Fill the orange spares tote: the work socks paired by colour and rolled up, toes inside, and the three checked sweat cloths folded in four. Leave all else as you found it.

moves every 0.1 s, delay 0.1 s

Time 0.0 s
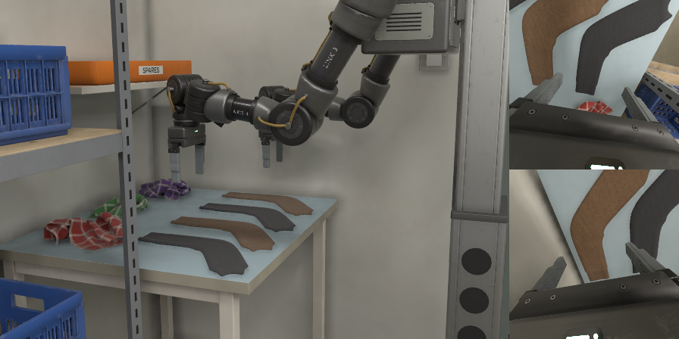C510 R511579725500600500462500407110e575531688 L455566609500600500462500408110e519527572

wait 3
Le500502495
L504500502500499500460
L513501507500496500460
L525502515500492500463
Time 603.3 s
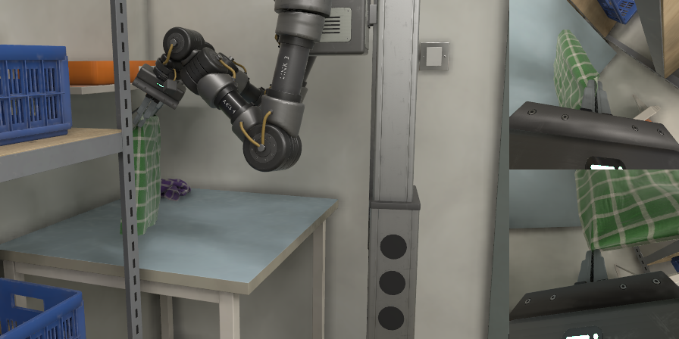C510 R424531656435575492503491400002e515534690 L428531594445582518416447489002e505540554

hold
hold
hold
hold
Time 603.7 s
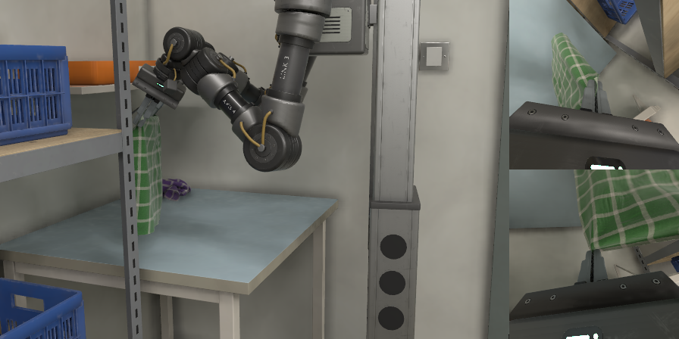C510 R424531656435575492503491400002e515534690 L428531594445582518416447489002e505540554

hold
hold
hold
hold
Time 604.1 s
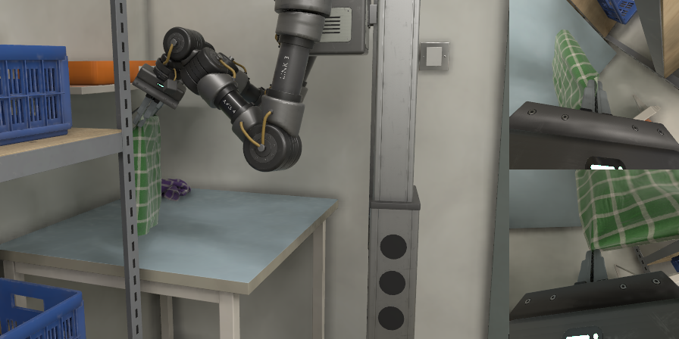C510 R424531656435575492503491400002e515534690 L428531594445582518416447489002e505540554

hold
hold
hold
hold
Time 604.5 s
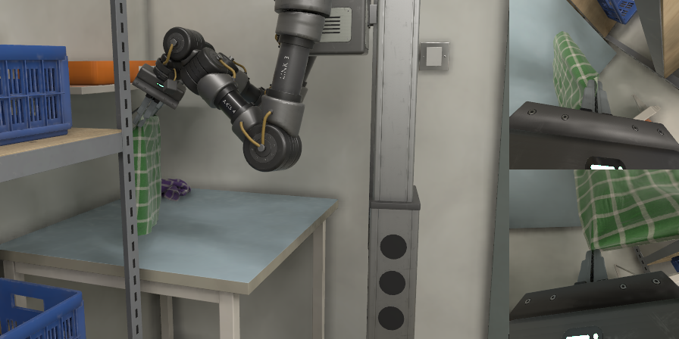C510 R424531656435575492503491400002e515534690 L428531594445582518416447489002e505540554

hold
hold
hold
hold
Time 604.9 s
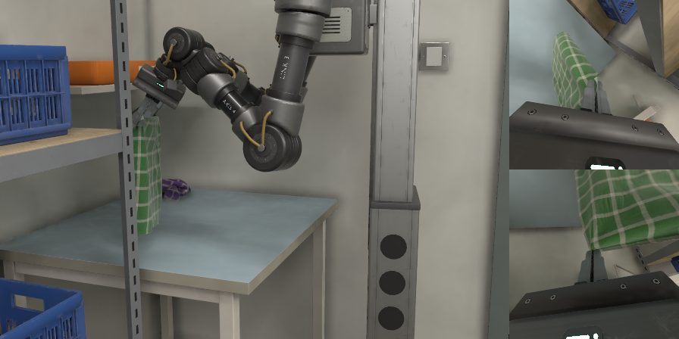C510 R424531656435575492503491400002e515534690 L428531594445582518416447489002e505540554

hold
hold
hold
hold
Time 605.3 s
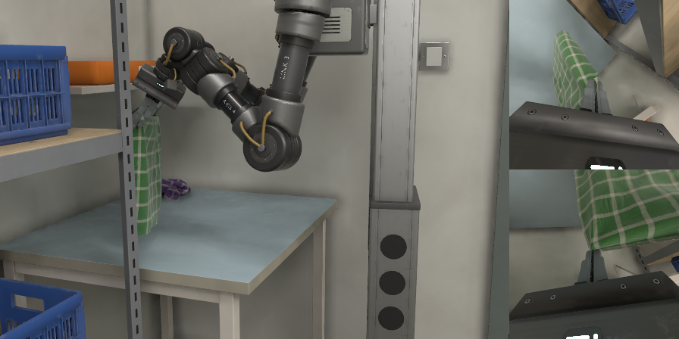C510 R424531656435575492503491400002e515534690 L428531594445582518416447489002e505540554

R505503502500501499500 L506503500500500499500
R511507502499503497500 L512507500500500498500
R519512503497505495500 L520511500500500497500
R525515503496506493500 L525514500500500496500
R528516503495506492500 L529517500500501496500
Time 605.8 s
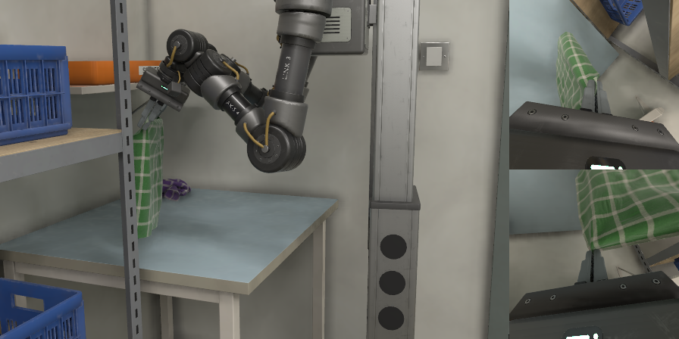C510 R428534656438578492498488401002e520536691 L432534594448583518415449489002e511540552

R529517503496506492500 L529517500500501495500
R528518503496506492500 L528518500500501495500
R527519504497506493500 L527519501500500495500
R526521504497505493500 L527520501500500494500
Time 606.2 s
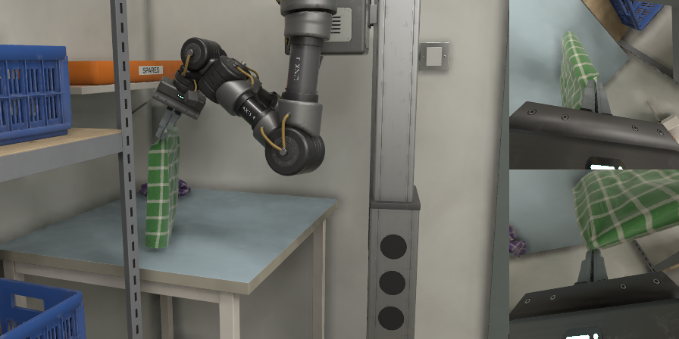C510 R439540657446584491488482402002e528538691 L443541594453586518412454489002e520541549

R526521504498504493500 L527520501500500494500
R526521503498504493500 L527521501499501494500
R525521503499504493500 L526522501499501494500
R525522503499504493500 L526522501500501493500
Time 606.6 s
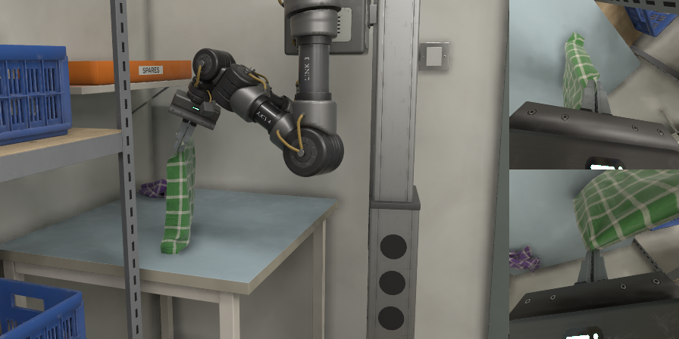C510 R448547658452587491482480404002e534540691 L452547595459589517409460490002e527541546

R525522504499505493500 L526521502500500493500
R526522503499504493500 L527521502500500494500
R526521503499504493500 L526521501499500494500
R526521502499504493500 L526522501500501493500
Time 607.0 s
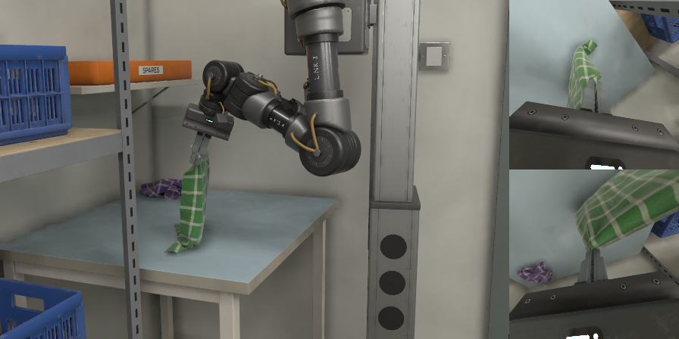C510 R459557658461591491474480406002e544541693 L463557595467593517406468491002e537539543

R526521503500504493500 L526522501500501493500
R526522503500504493500 L526522502500501493500
R525522503500504493500 L526522502499500493500
R526522503500504493500 L527522501499500493500
